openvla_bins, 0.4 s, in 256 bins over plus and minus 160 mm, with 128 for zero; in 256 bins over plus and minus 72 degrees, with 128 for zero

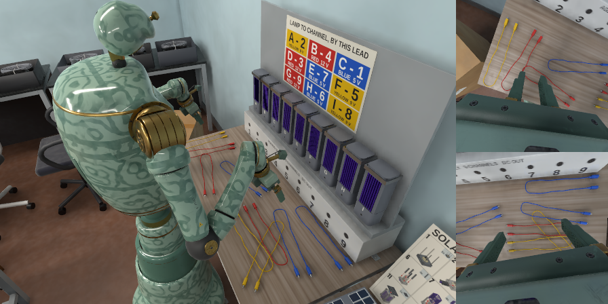R 149 127 1024, 37 58 73, 53 51 -68, 110. L -138 -152 1396, 38 59 72, 52 50 -69, 28. Base. Camera 981, -6 -78 -63

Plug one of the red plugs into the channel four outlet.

130 151 147 128 128 128 255 130 152 146 128 128 128 64 128 128 128
